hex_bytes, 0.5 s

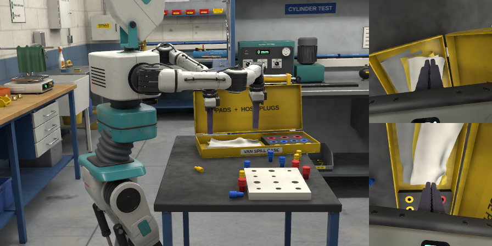R 307 465 1960, 1 99 15, 0 -15 99, 2. L 105 495 1995, 1 99 13, 0 -13 99, 3. Base. Camera 576, -1 22 98, 100 3 0

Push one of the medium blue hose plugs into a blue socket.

7E87C67AE81C817802F3C89673D79A8A9813804F34800800800
